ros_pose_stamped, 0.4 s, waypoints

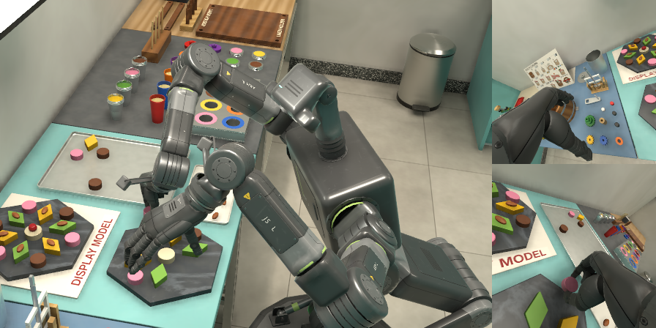R 515 -104 66, 0 -1 -100, 15 -99 1, 16, tips 15 24 125, 15 66 126, 7 43 68, -10 42 61, -22 41 55. L 546 289 299, 0 0 -100, -100 0 0, 96, tips 15 12 123, 21 -106 124, 4 -106 125, -13 -107 122, -28 -104 102. Base. Camera 687 1130 1139, -25 -76 -60, -96 26 7
right_pose: {position: {x: 0.5155, y: -0.1045, z: 0.0656}, orientation: {x: 0.997, y: 0.077, z: 0.002, w: 0.003}}
right_gripper: {position: 0.0162}
right_thumb: {thumb_x: 0.0150, thumb_y: 0.0237, thumb_z: 0.1245}
right_index: {index_x: 0.0153, index_y: 0.0663, index_z: 0.1256}
right_middle: {middle_x: 0.0069, middle_y: 0.0434, middle_z: 0.0683}
right_ring: {ring_x: -0.0096, ring_y: 0.0416, ring_z: 0.0608}
right_little: {little_x: -0.0215, little_y: 0.0405, little_z: 0.0547}
left_pose: {position: {x: 0.5455, y: 0.2892, z: 0.2994}, orientation: {x: 0.707, y: -0.707, z: 0.000, w: 0.001}}
left_gripper: {position: 0.0960}
left_thumb: {thumb_x: 0.0151, thumb_y: 0.0120, thumb_z: 0.1231}
left_index: {index_x: 0.0211, index_y: -0.1057, index_z: 0.1242}
left_middle: {middle_x: 0.0040, middle_y: -0.1062, middle_z: 0.1253}
left_ring: {ring_x: -0.0125, ring_y: -0.1069, ring_z: 0.1215}
left_little: {little_x: -0.0281, little_y: -0.1044, little_z: 0.1022}
base: {forward: 0.0000, left: 0.0000, turn_left: 0.000}

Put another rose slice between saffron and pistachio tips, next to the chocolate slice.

right_pose: {position: {x: 0.5064, y: -0.0785, z: 0.0371}, orientation: {x: 0.996, y: 0.085, z: -0.001, w: -0.001}}
right_gripper: {position: 0.0014}
right_thumb: {thumb_x: 0.0154, thumb_y: 0.0279, thumb_z: 0.1240}
right_index: {index_x: 0.0156, index_y: 0.0627, index_z: 0.1244}
right_middle: {middle_x: 0.0068, middle_y: 0.0434, middle_z: 0.0687}
right_ring: {ring_x: -0.0097, ring_y: 0.0417, ring_z: 0.0607}
right_little: {little_x: -0.0213, little_y: 0.0405, little_z: 0.0546}
left_pose: {position: {x: 0.5462, y: 0.2884, z: 0.2996}, orientation: {x: 0.707, y: -0.707, z: 0.000, w: 0.001}}
